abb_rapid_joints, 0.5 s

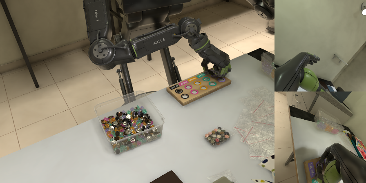R joints 47 10 -75 106 34 -71 25, 360 124 11, 0 -1 -100, 51 86 0, 2, tips 18 33 107, 19 57 107, 7 44 67, -10 42 60, -21 41 54. L joints 38 39 -16 120 46 -44 89, 544 133 390, 38 -92 -11, -91 -35 -22, 96, tips 15 12 123, 21 -106 124, 4 -106 125, -13 -107 122, -28 -104 102. Torso joints 342. Camera 1066 -311 602, -77 15 -62, 26 96 -9
T_ROB_R: MoveAbsJ [46.8,10.3,-75.2,105.5,33.6,-70.9,25.4], vmax, fine, tool0;
T_ROB_R: g_MoveTo 2.1;
T_ROB_R: Set_thumb [18.2,33.3,106.8];
T_ROB_R: Set_index [18.5,56.7,107.4];
T_ROB_R: Set_middle [6.6,44.3,67.3];
T_ROB_R: Set_ring [-9.9,41.6,59.7];
T_ROB_R: Set_little [-21.2,40.6,54.1];
T_ROB_L: MoveAbsJ [38.4,38.5,-15.8,119.8,46.2,-44.2,88.7], vmax, fine, tool0;
T_ROB_L: g_MoveTo 96.0;
T_ROB_L: Set_thumb [15.0,12.0,123.1];
T_ROB_L: Set_index [21.1,-105.6,124.2];
T_ROB_L: Set_middle [4.0,-106.2,125.3];
T_ROB_L: Set_ring [-12.6,-106.9,121.5];
T_ROB_L: Set_little [-28.1,-104.4,102.2];
Set_torso [342.0];

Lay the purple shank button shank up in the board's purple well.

T_ROB_R: MoveAbsJ [46.8,10.3,-75.2,105.4,33.5,-70.8,25.4], vmax, fine, tool0;
T_ROB_R: g_MoveTo 6.4;
T_ROB_R: Set_thumb [18.2,29.3,106.9];
T_ROB_R: Set_index [18.5,59.7,107.6];
T_ROB_R: Set_middle [6.6,44.4,67.0];
T_ROB_R: Set_ring [-9.9,41.6,59.8];
T_ROB_R: Set_little [-21.6,40.4,53.4];
T_ROB_L: MoveAbsJ [38.4,38.5,-15.8,119.8,46.3,-44.1,88.7], vmax, fine, tool0;
